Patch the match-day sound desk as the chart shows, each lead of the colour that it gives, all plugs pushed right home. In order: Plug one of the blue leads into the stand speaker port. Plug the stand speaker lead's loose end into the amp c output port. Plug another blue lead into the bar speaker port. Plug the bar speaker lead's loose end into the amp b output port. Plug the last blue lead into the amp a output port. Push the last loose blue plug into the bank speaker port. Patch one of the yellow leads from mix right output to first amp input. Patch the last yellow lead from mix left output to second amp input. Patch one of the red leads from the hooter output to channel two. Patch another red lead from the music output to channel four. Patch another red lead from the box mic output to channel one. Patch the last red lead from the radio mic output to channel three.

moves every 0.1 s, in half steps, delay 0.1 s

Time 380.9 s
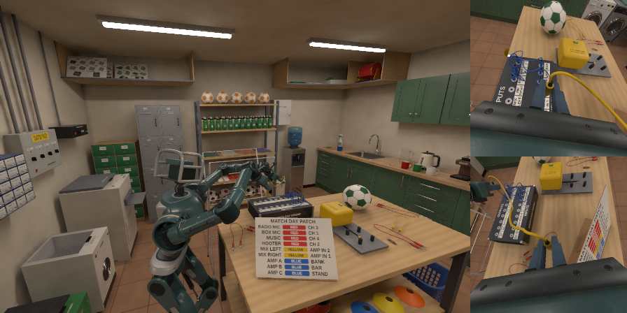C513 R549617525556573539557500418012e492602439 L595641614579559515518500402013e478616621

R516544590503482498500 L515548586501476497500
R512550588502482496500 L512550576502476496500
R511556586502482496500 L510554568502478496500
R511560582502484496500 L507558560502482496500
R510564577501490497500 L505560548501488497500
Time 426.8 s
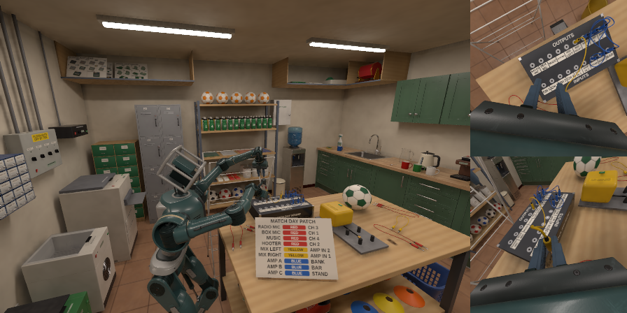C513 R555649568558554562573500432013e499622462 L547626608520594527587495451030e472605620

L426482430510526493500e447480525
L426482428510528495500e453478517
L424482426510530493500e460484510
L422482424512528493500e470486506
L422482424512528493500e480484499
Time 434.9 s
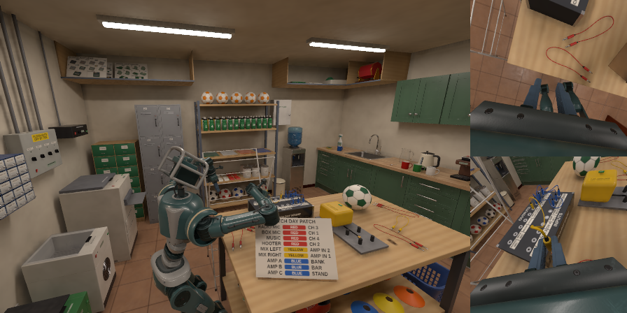C513 R555649567558554562573500431013e540621459 L467639576528595511537500407030e392597616

R517500460500508500500e497496466 B501501520
R518500463500508500500 B501501519
R518500465500508500500 B501501518
R515500468500506500500 B500501516
R514500470500506500500 B500501515
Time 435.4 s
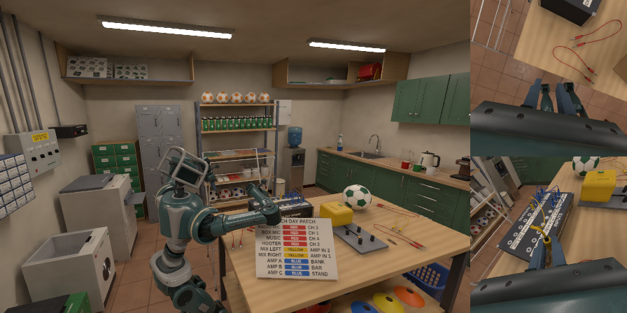C513 R555649567558553562573500431013e542621460 L461639580527595513544500410030e383597614

R512500473 B500501513
R510500476500504500500 B500500512
R510500479500504500500 B500500510
R509500483500504500500 B501500508
R507500487 B501501507
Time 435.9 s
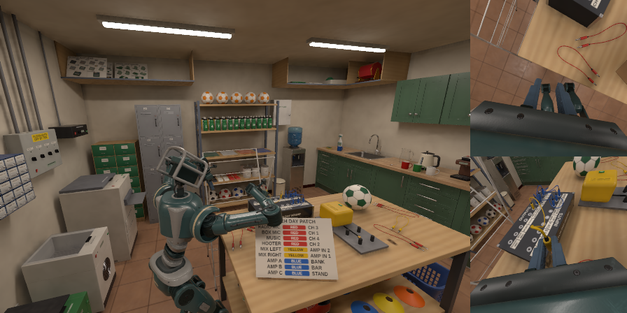C513 R555649567558553562573500432013e543622460 L457639582526595514548500412030e378597613

R504500493500502500500 B500501505
R502500496 B500500503
R502500496
hold
hold
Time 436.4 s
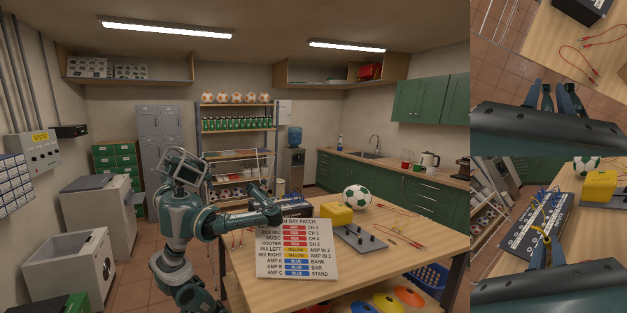C513 R555649567558553562573500432013e543623460 L456639582526595514549500413030e377597613

hold
hold
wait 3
Re494478500
Re489456497
Re486452497
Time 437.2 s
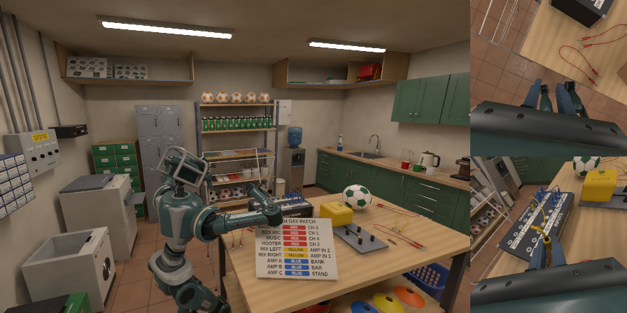C513 R555650567558553562573500432013e542618460 L456639582526595514549500413030e377597613

Re484454501
R499500501e483452502
Re482452501
Re479452504
Re477452505
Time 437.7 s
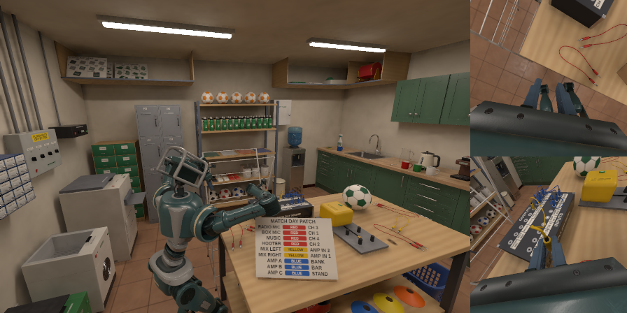C513 R555650567558553562573500432013e537605460 L456639582526595514549500413030e377597613

hold
hold
hold
hold
hold
R511500503
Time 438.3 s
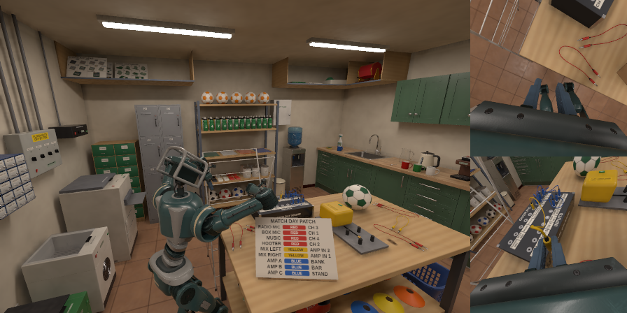C513 R555649567558553562573500432013e536602461 L456639582526595514549500413030e377597613

R527502508500502500500
R548506515e515528507
R567506522500504500500e522544512
R584508525
R591508529501504499500
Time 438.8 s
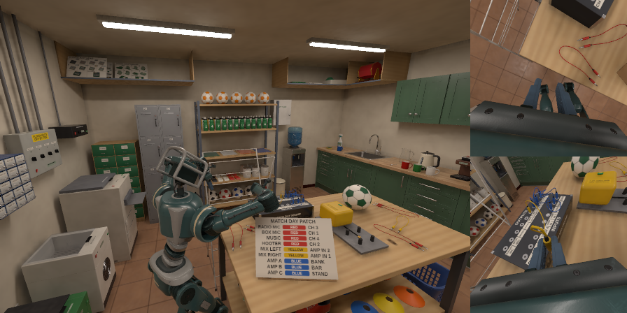C513 R568651571559554560571500430013e539608464 L456639582526595514549500413030e377597613

R595508531501506499500
R595508531500506500500
R595508531500504500500
R595508531501504499500
R593508531501506499500
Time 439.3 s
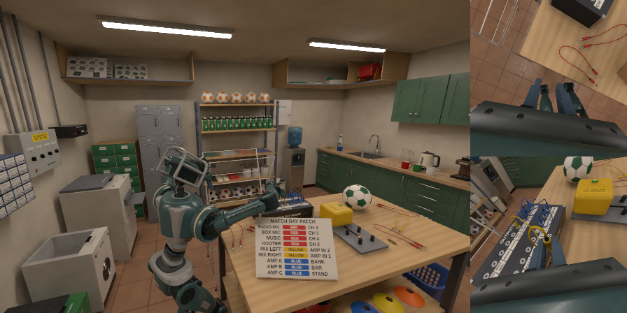C513 R594654580561554557568500427013e541613477 L456639582526595514549500413030e377597613

R587506533501506499500
R564504541501504499500
R534502550501504499500
R498500562500504500500
R468498571500504500500
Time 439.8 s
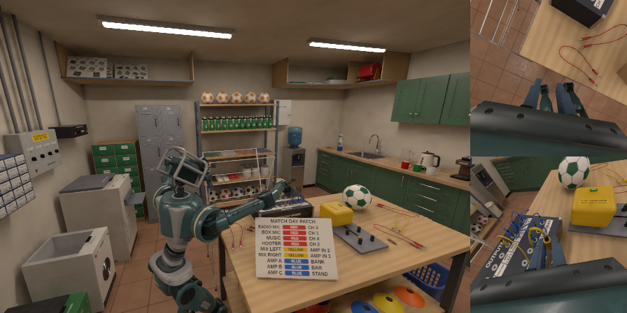C513 R611656591564554555565500424013e538620497 L456639582526595514549500413030e377597613

R450502575
R444512575
R452528565
R460540554
R472554537
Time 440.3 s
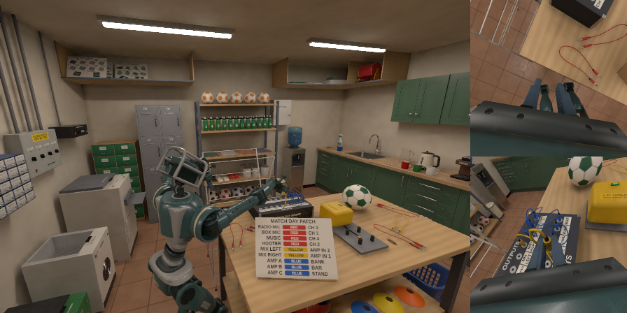C513 R598660610565554554564500423013e530624513 L456639582526595514549500413030e377597613

R484556524
R493546510500502500500
R499532501e494508508
R500516500
hold
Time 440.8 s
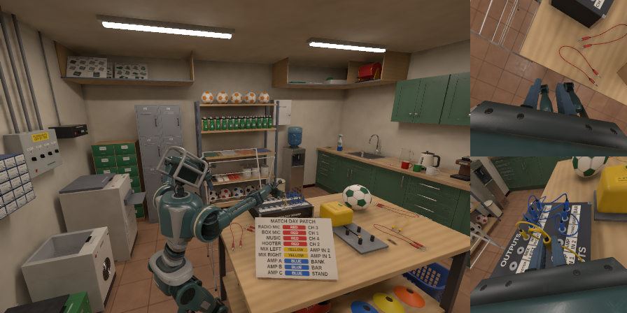C513 R595672614566553553563500422013e528629517 L456639582526595514549500413030e377597613

hold
hold
hold
R499510499500500497500
R499520496
R499526496500498497500e509514492
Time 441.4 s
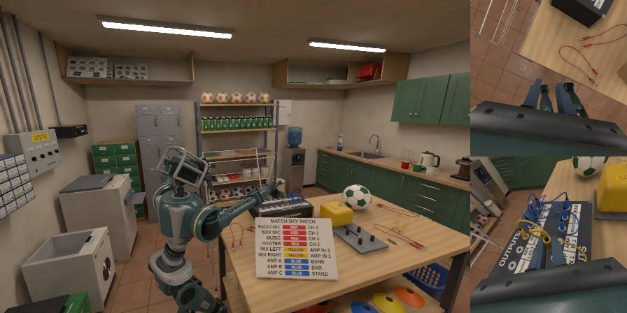C513 R595673614566553553563500422013e528629517 L456639582526595514549500413030e377597613

R499526496500498497500e509516492
R499522499500500497500e503514497
R501516499
R500516500
R500514500
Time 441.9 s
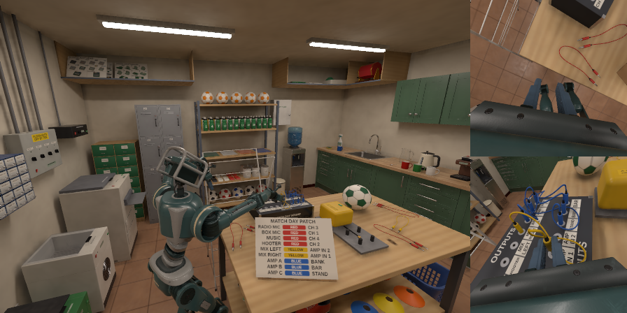C513 R594679613567552554563498423013e529633516 L456639582526595514549500413030e377597613

hold
hold
hold
R501506499
R501514499
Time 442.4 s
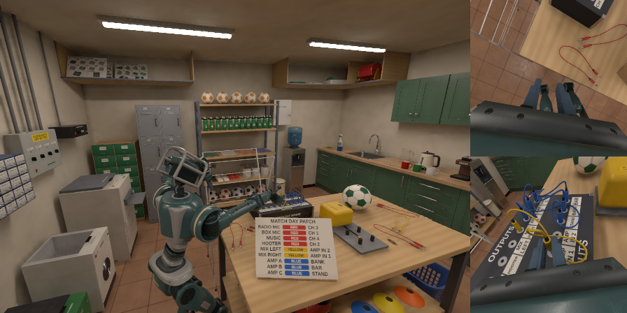C513 R594681613567551554564499423013e529634517 L456639582526595514549500413030e377597613

R503520500
R503524500
R506530500
R507526502
R507530502
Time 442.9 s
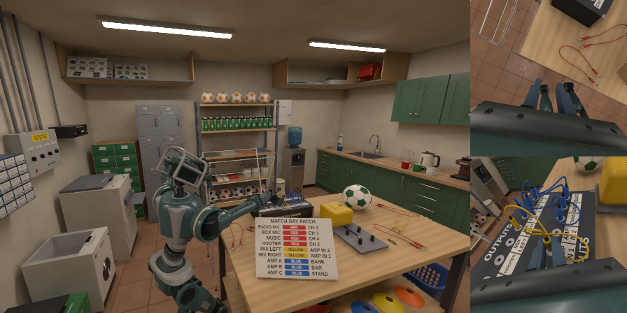C513 R595684614567551554564499423013e528637518 L455639582526595515549500413030e377597613

R507536502
R506540500
R506536500
R506534500
hold
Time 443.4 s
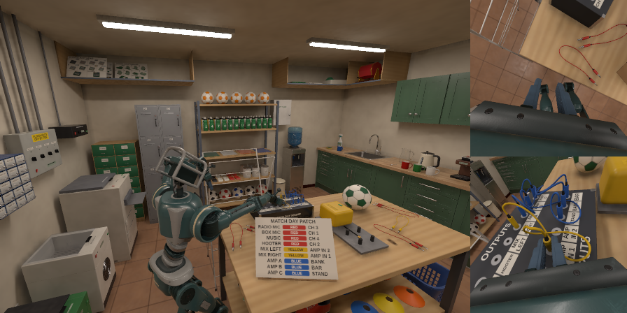C513 R595686614567550555564499423013e528638518 L455639582526595515549500413030e377597613

hold
R506530500496500504500
R506528500496500507500
hold
hold
R506528500499502501500
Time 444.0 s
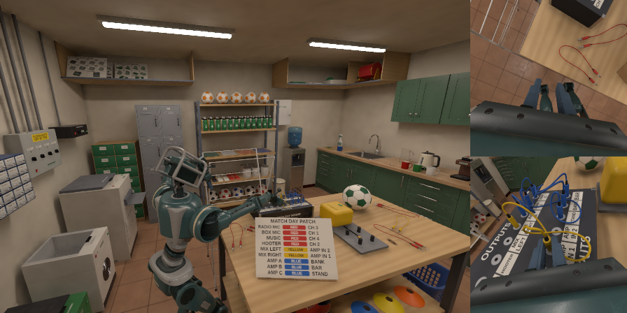C513 R595686614567551555564499423013e528638519 L455639582526595515549500413030e377597613

R504530499
R504530499500500500500
hold
R504524499500500500500
hold
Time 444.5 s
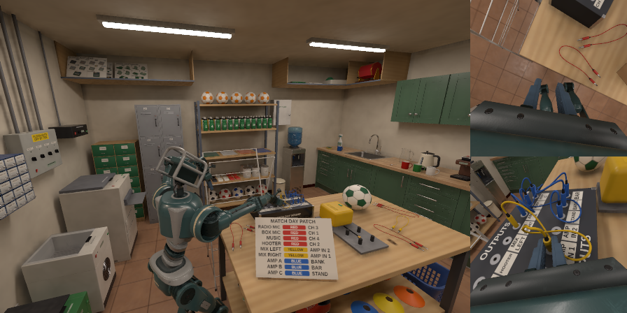C513 R595687614567549555564499423013e528638518 L455639582526595514549500413030e377597613

hold
R506524500499502499500
hold
hold
hold
